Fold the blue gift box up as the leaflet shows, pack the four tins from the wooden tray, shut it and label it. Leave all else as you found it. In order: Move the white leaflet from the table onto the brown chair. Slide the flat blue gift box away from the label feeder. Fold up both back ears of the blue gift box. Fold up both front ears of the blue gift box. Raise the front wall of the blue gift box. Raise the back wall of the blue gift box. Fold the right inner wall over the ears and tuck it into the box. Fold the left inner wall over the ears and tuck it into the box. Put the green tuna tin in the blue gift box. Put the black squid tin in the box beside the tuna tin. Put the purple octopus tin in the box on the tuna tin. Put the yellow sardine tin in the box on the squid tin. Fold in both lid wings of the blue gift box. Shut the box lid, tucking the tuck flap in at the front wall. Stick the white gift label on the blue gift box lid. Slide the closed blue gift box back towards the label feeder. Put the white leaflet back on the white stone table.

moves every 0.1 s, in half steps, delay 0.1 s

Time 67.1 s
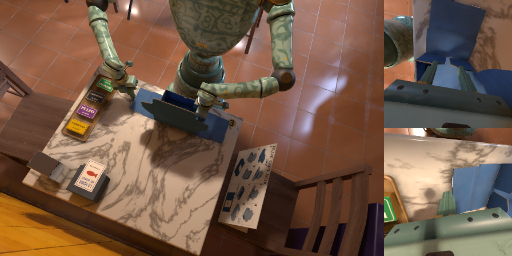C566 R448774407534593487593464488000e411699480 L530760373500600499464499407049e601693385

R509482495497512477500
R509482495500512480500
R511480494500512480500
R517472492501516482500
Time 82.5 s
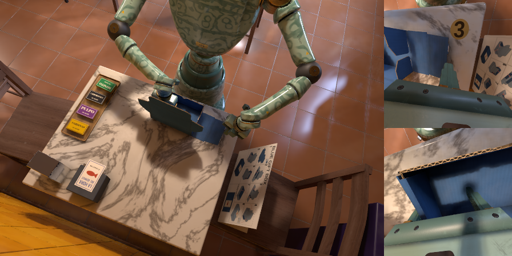C566 R486775391501600499592499460085e438702442 L560767357483598509581519444000e625691392

L509532495486512475500
L506530495487508480500
L502526499493504488500
L498522501
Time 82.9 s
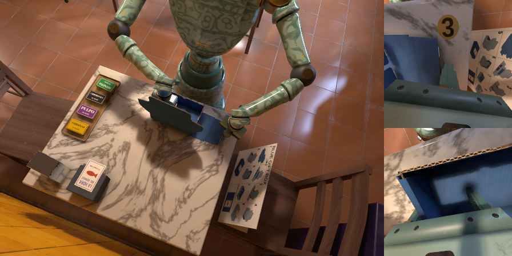C566 R486775391501600499592499460085e438702442 L561773356500600500578501437000e620693390

hold
L500504500
hold
hold
L488502501
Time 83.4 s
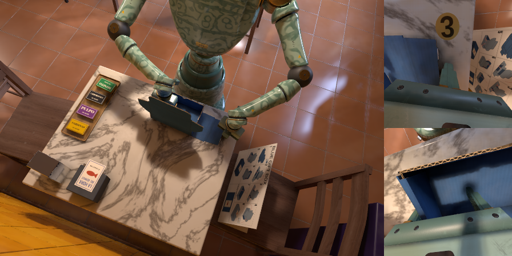C566 R486775391501600499592499460085e438702442 L561775356500600500578500437000e619694391

L479502506
L478502507
L485500504
L486494505
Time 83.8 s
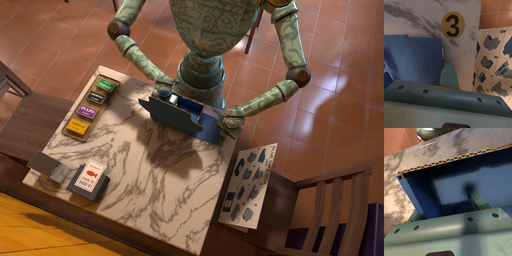C566 R486775391501600499592499460085e438702442 L559776357501600500578499438000e617694390

L488486504
L488476504
L488466504
L486458505
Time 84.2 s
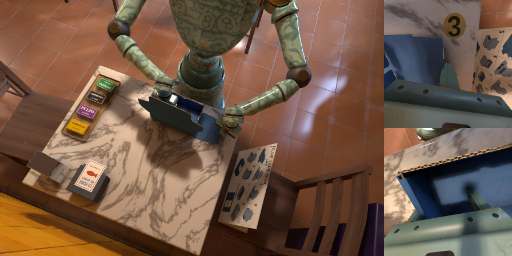C566 R486775391501600499592499460085e438702442 L557771358501600500578499437000e618692389

L486458505
L486464505
L490476503
L511498494
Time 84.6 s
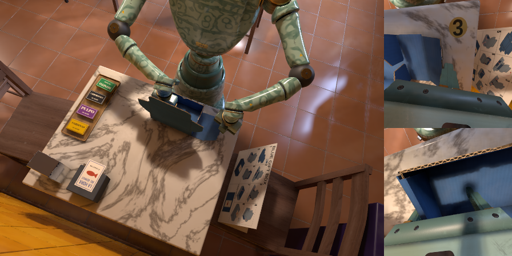C566 R486775391501600499592499460085e438702442 L555764359501600500578500437000e618689388

L531522484
R501514502502500503500 L531550484
L518566491
L502554499
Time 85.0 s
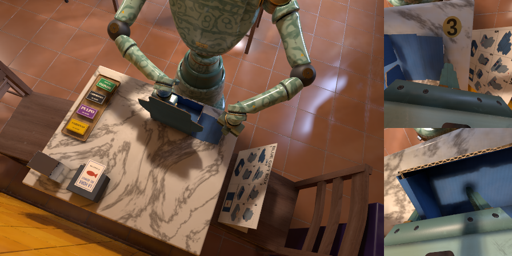C566 R486775391501600499592499460085e438702442 L559770357500600501578500437000e619693390

L492530503
L486510505
L485502507500500503500
L485496507507502515500
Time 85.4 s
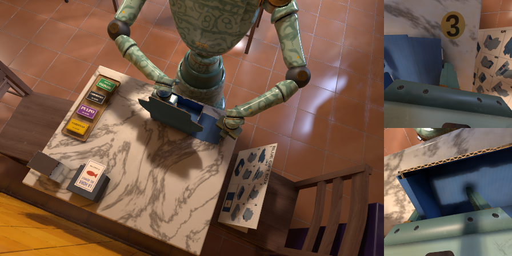C566 R486775391501600499592499460085e438702442 L558776357500600500578500437000e617695390

L486492505514502527500
L488492504517500535500
L491492502515500536500
L491488502515496536500
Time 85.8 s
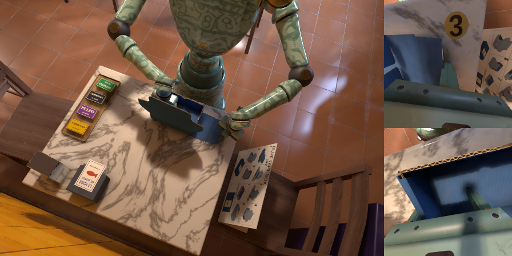C566 R486775391501600499592499460085e438702442 L557775358482598509576520438000e623696393

L493484501517492535500
L494484499515490526500
L497486500513488517500
L496486501514488512500
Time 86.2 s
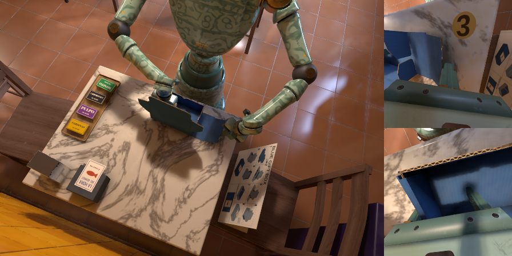C566 R486775391501600499592499460085e438702442 L556772358460590517572542446000e627697396

L494482502514488512500
L488474504516484511500
L483466508516482508516
L481462508513486507500
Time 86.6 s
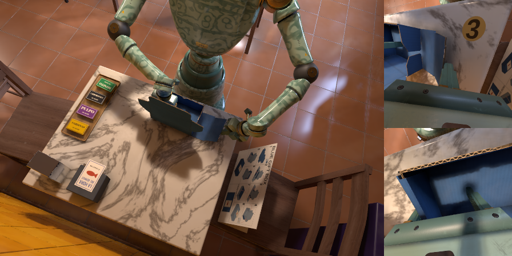C566 R486775391501600499592499460085e438702442 L554767359451584522574554459000e629696396

L479464509511492507525
L476468508507496509500
L475474510505498509500
L482486506
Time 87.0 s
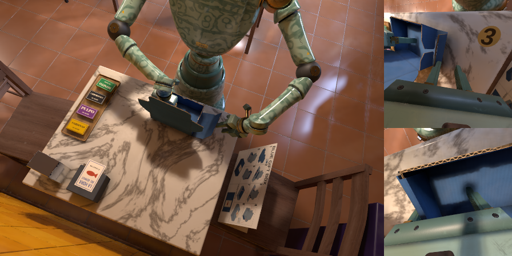C566 R486775391501600499592499460085e438702442 L549760361445580524573560467034e629695396

L491494502501500502500
L499500498
hold
L497500500500500500516
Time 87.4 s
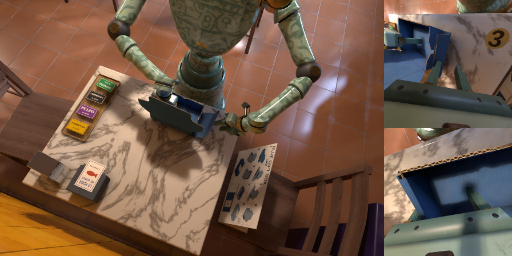C566 R486775391501600499592499460085e438702442 L548758362444579525572561468034e629695396

L482492506
L465484514500500500521
L453490521e483496488
L450500524500500500514
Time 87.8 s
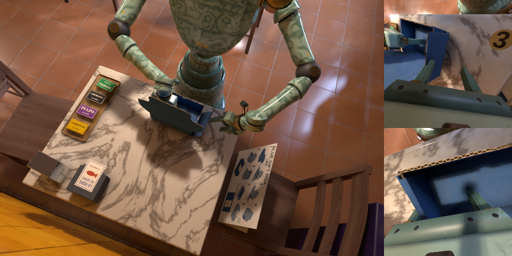C566 R486775391501600499592499460085e438702442 L543756364444579525572561467066e627694395

L452512522
L456518519503500500506
L465520514
L473518511500500500482
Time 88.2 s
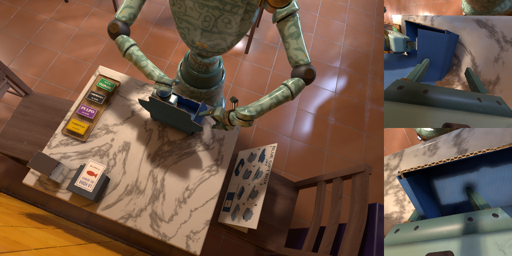C566 R486775391501600499592499460085e438702442 L533758368444578526572562468086e622697393

L473510511
L470502513498500497487
L465498514495500491500
L465502514494500482494
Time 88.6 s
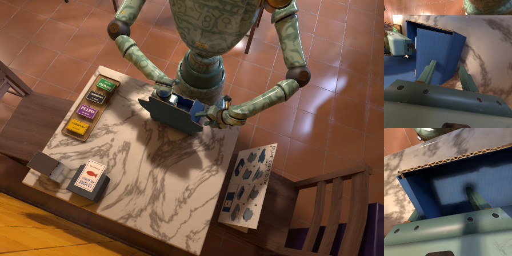C566 R486775391501600499592499460085e438702442 L527759371445580525573561467055e618698392

L470508513490500475500
L476514511488500471500
L486518505488500471500
L494520502486500473493
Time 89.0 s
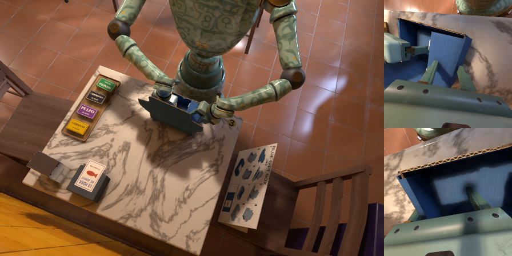C566 R486775391501600499592499460085e438702442 L522761373462591517583541463049e609694388

L497524502488502474500
L495524504490502475493
L498524501490500475500
L498526501490500477492
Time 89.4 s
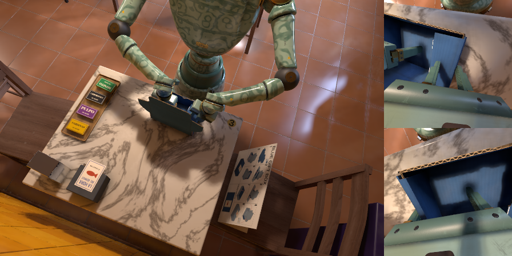C566 R486775391501600499592499460085e438702442 L523763373479597509589523460037e601692385

L498526501491500479500
L497526502492500481500
L497526502493500485500
L495528504496500488500
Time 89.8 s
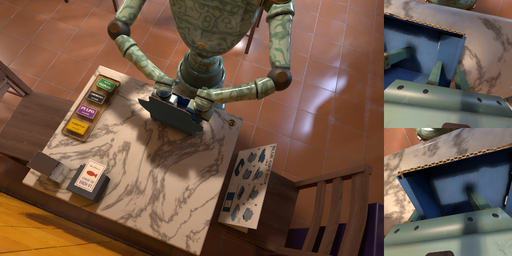C566 R486775391501600499592499460085e438702442 L523768372498600501591503459030e593691384

L495526504
L497520502500498500490
L498510501501498502490
L498502501502500503490
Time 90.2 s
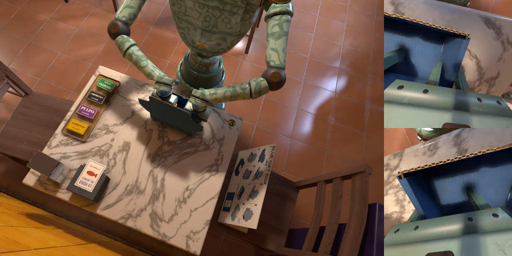C566 R486775391501600499592499460085e438702442 L524770372501600500591499459024e591692384

L502500499501500502490
L504498499501500502490
L504498499500500500490
L503498500500500497490
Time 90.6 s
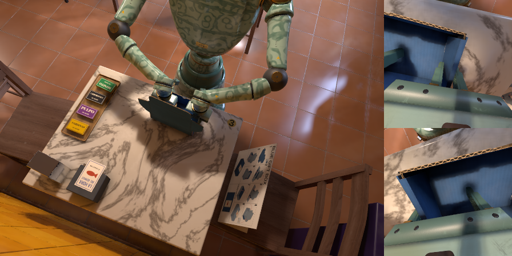C566 R486775391501600499592499460085e438702442 L525770372499600500591501459019e593692384

L500498500500498497491
L500500500500498497492
L498500501500500497492
hold
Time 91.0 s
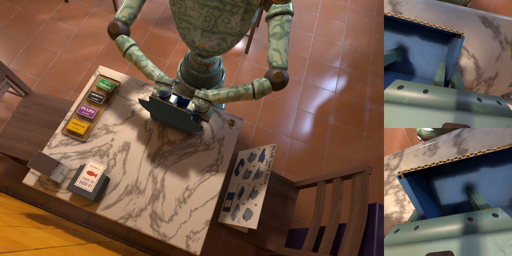C566 R486775391501600499592499460085e438702442 L525770371500600500591500459012e594692384

hold
hold
R500508503502500503510 L497508502
R497500502 L498518501
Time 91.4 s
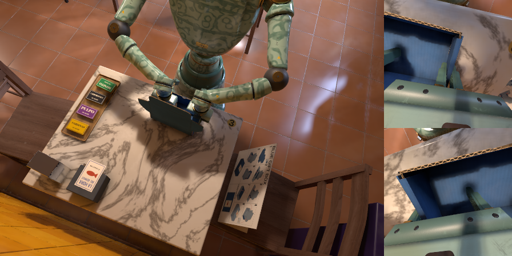C566 R486775391501600499592499460085e438702442 L526770371501600499591499459009e593691384

R495470504 L500522500
R497436500 L500526500
R499406498 L500526500501498502500
R494398502 L500526500501498502510
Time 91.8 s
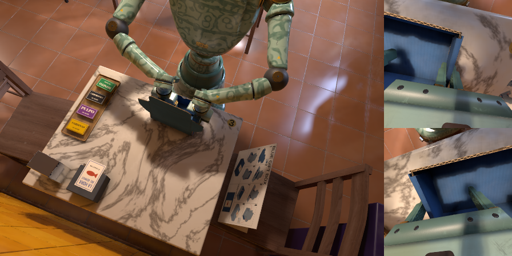C566 R486763392500600500592500460095e435696441 L526770371501600499591499459010e593692384

R463414514 L501516502
R432440530 L498498501
R417464549500498500500 L498454501
R419482563500492500500 L501432502
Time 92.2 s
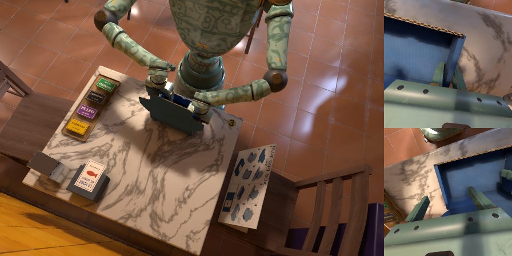C566 R477750396500600500592500460095e422687447 L525771371500600500591500459020e594691384

R427496566500480500500 L502428499
R438502563502468499495 L502438499500500497480
R442502563503462500500 L498464501496500488500
R443500564501462502497 L497492502492500481500
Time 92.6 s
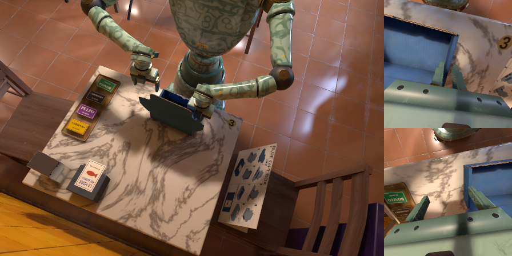C566 R461749411500600500598500480090e411686463 L526756371503600499591497459000e594683381

R443500564500462500500 L497514502493500485500
R443502564502462499496 L497524502
R445502563502462499500 L500524503
R447500562501460502496 L501516502
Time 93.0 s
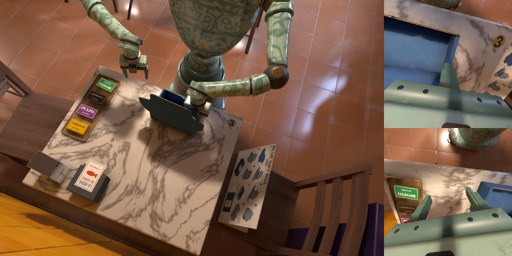C566 R450749423501600500600499504083e404682480 L525759372510599496591489460000e589684382

R445502563501460502500
R444502561500462500497 L504510499
R444502561500462500500 L513486500
R444500561500462500496 L521458501
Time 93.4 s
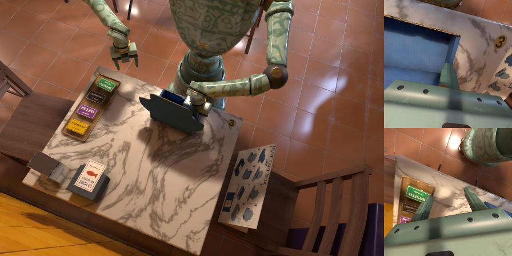C566 R437750438501600500593499536076e401675498 L526758372510599496591489460000e590684381

R445500563502460499500 L541444504
R445500563502460499497 L561450511
R445500563501462502500 L570466512
R447500562501462502500 L569480510
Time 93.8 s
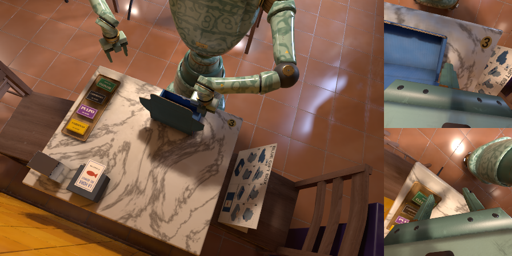C566 R426750449502600501581498558069e402666513 L535749373509599495591490460000e602677380

R452500555500466500500 L557488509
R460500543500472500500 L542492508
R477500526500484500500 L522496506
R493500508500494500497
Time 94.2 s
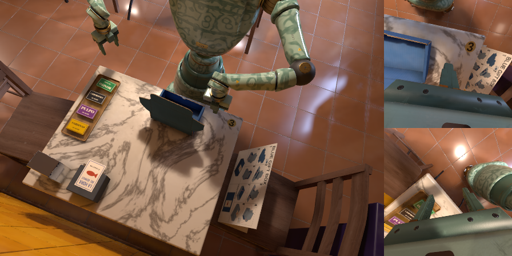C566 R417750460502600501566498575069e404659521 L546747375509599496591490460000e611675382

hold
R500500500 L500500500
hold
hold
hold
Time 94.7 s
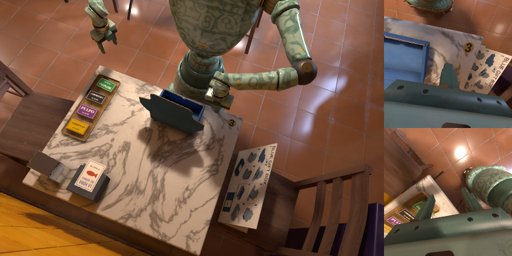C566 R417750460502600501565498576066e404659521 L546747375510599496591490460000e611675382

hold
R501500502
hold
R501498502
R501498502
hold
B500499501
B503496510
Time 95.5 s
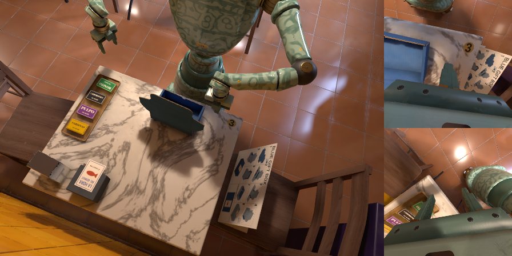C566 R417750460502600501565498576066e404659521 L546747375510599496591490460000e611675382

B509490526
L500500500 B515483544
B519478557
B521476561
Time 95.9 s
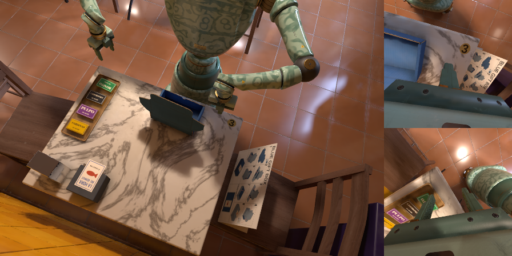C566 R413750443502600501556498583066e394659502 L551747373510599497595490471000e616675387

B520477558
B517481549
B511487534
B505494515
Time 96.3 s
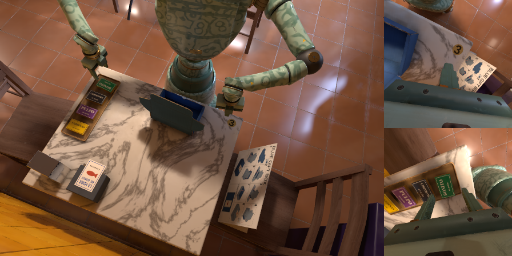C566 R412750420502600502544497590066e384659476 L558747371510599499598490485000e620675395

hold
hold
hold
hold
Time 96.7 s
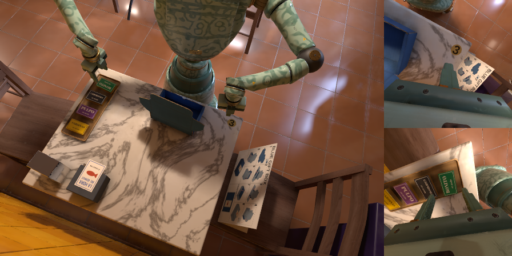C566 R412750420502600502543498590066e383659475 L559747371510599499598490485000e620675395

hold
hold
R503532500498500501500
R506566501497502502500
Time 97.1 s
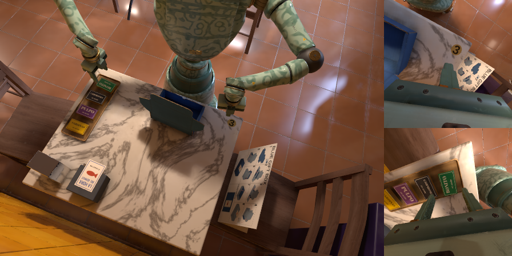C566 R412754420501600501544499590066e383660474 L559747372510599499598490485000e620675395

R507580499
R506574501
R504560502498500501500
R503546500
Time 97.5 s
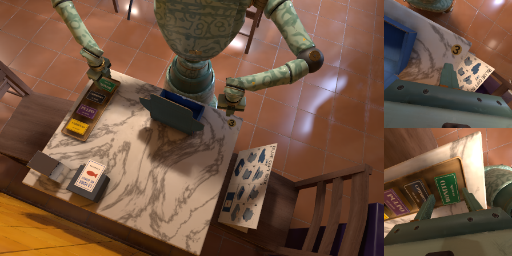C566 R413768420500600500544500590066e384668468 L559747371510599499598490485000e620675395

R502526499
R500512500500500500460
R501504502500500500460
R500500500500500500460
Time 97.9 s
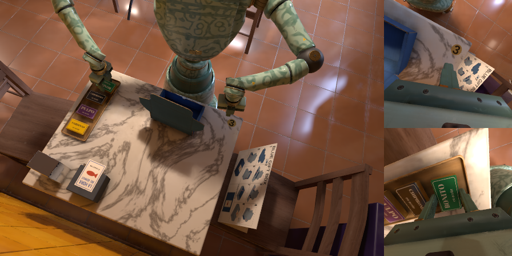C566 R413772420500600500544500590053e384670467 L559747371510599499598490485000e620675395

R501500502500500500490
R500500500500500500490
R500500500500500500490
R500496500
R501466502
R506432498500502500500
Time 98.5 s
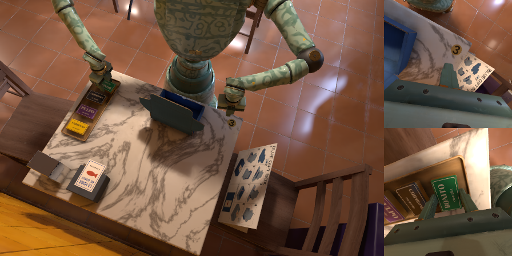C566 R413769420500600500544500590053e384668468 L559747371510599499598490485000e620675395

R521416494500512500500
R537422489500522500500
R556440481500532500500
R570460476500536500500
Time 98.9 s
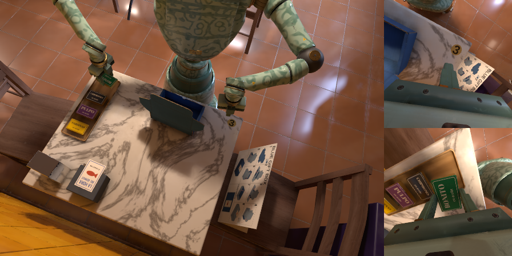C566 R422752417500600500560501580053e383664469 L559747371510599499598490485000e620675395

R579480474502538499500
R582490472502538499500
R582496472500540500500
R585496472499540498500e522544424
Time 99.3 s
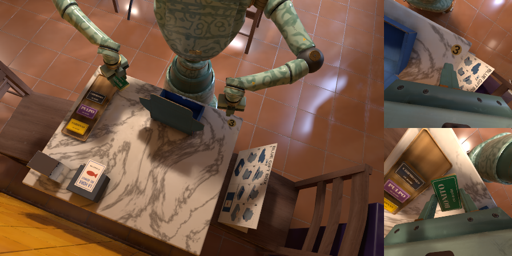C566 R440751411499600500580500560053e386675457 L559747371510599499598490485000e620675395

R584498471499538498500e528542422
R582498469499538498500
R582498469500540497500
R581498467502540499500
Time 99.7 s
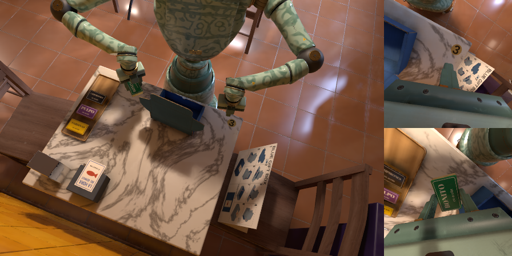C566 R455750405500600500592500539053e393684440 L559747371510599499598490485000e620675395

R580500466500540500500
R579500464500538500500
R579498461499538498500
R578498460499540498500
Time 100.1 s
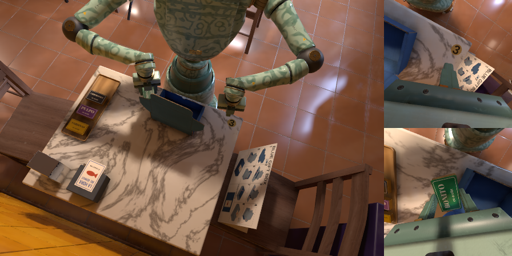C566 R474751396500600500600500507053e405689424 L559747371510599499598490485000e620675395

R579500461499540498500
R577500463500538500500
R576500461500538500500
R578500460499538498500
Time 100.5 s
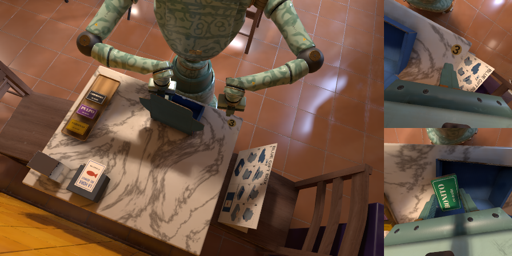C566 R490751388499600500598501479053e420691411 L559747371510599499598490485000e620675395

R578500460499538498500
R576500461499534498500
R576500461499522498500
R571500465
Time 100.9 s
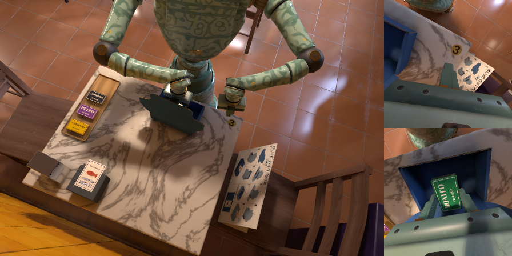C566 R507752379499600500591501459053e437691402 L559747371510599499598490485000e620675395

R544498478
R515498493
hold
hold
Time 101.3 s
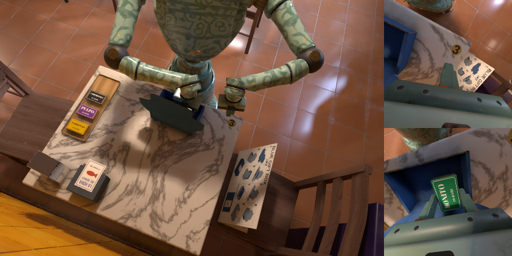C566 R510752377500600500591500459053e442691401 L559747371510599499598490485000e620675395

R497530500e501526512
R494562499
R494576502
R496570501
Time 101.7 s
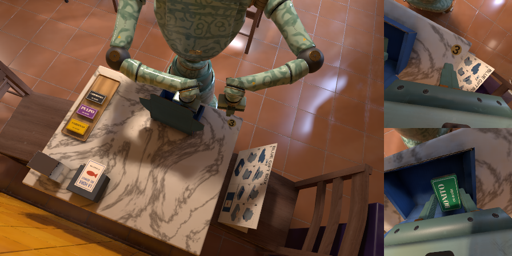C566 R510764377500600500591500460053e443698404 L559747371510599499598490485000e620675395

R498556501500500500500
R498540501
R498524501
R500512500500500500511
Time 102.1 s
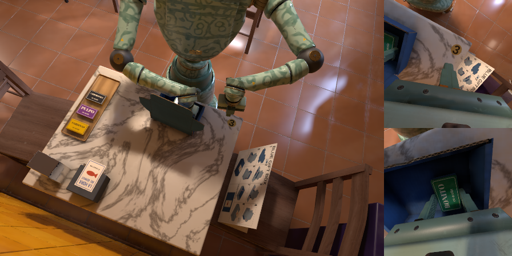C566 R509772377500600500591500460053e445703406 L559747371510599499598490485000e620675395

R501504502
hold
hold
R500494500
